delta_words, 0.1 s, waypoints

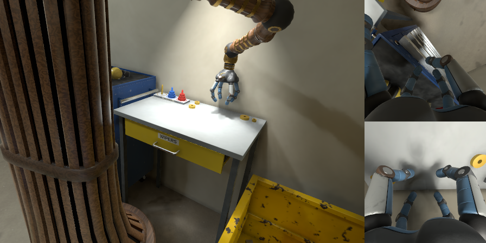R 281 392 1240, 0 100 0, -22 0 98, 82, tips 0 -51 179, 51 0 178, 0 51 179, -50 0 179. L -555 309 1241, 0 100 0, -43 0 -90, 20, tips 0 14 179, 140 0 161, 0 -26 179, -45 0 179. Base. Camera 1342, 3 41 91, 100 -8 0

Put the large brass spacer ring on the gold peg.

R right 65 down 10 near 39 tipaway 0t500500500i500500500m500500500r500500500 L right 0 open 1t500500500i500500500m501500500r500500501 B500500500
